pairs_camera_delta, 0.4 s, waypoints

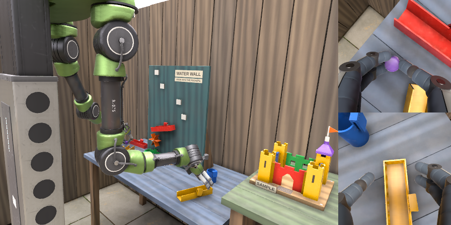R 174 343 1063, 48 78 40, 45 18 -88, 63, tips 0 -41 146, 12 39 146, -12 40 147. L -332 229 1685, 2 80 59, 99 8 -14, 12, tips 0 13 143, 12 -14 146, -12 -17 146. Base. Camera 588, 4 -98 -18

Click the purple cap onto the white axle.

R: position x=+0 y=+0 z=+0 thumb thumb_x=+0 thumb_y=+0 thumb_z=+0 index index_x=+0 index_y=+0 index_z=+0 middle middle_x=+0 middle_y=+1 middle_z=+0 | L: position x=+32 y=-25 z=-53 rotation rx=+9.5 ry=+21.8 rz=+17.6 grip=-12 thumb thumb_x=+0 thumb_y=-23 thumb_z=-12 index index_x=+0 index_y=+21 index_z=-10 middle middle_x=+0 middle_y=+23 middle_z=-11 | base forward=+0 left=+0 turn_left=+0.0
